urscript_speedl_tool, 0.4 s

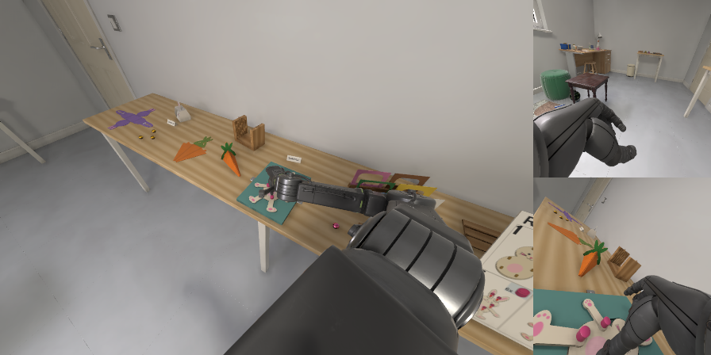R 12 539 499, -14 93 34, -18 -36 92, 61, tips 13 -11 103, 13 89 104, 6 36 62, -8 34 56, -18 33 50. L -538 588 -104, -3 71 70, 100 1 4, 14, tips 12 -20 105, 13 -58 105, 6 -37 62, -8 -34 55, -18 -33 50. Base. Head -40 46. Camera 607, 0 72 69, 100 0 0

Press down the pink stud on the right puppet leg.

speedl(in_tool([0.000, -0.009, 0.025, 0.00, 0.00, 0.00]), a=5) # right
rq_move(62) # right
set_thumb([0.000, 0.000, 0.000]) # right
set_index([0.000, 0.000, 0.000]) # right
set_middle([0.000, 0.000, 0.000]) # right
set_ring([0.000, 0.000, 0.000]) # right
set_little([0.000, 0.000, 0.000]) # right
speedl(in_tool([-0.001, 0.000, 0.000, 0.00, 0.00, 0.00]), a=5) # left
rq_move(210) # left
set_thumb([0.000, 0.000, 0.000]) # left
set_index([0.000, 0.000, 0.000]) # left
set_middle([0.000, 0.000, 0.000]) # left
set_ring([0.000, 0.000, 0.000]) # left
set_little([0.000, 0.000, 0.000]) # left
set_base([0.000, 0.000, 0.000])
set_head([0.00, 0.00])
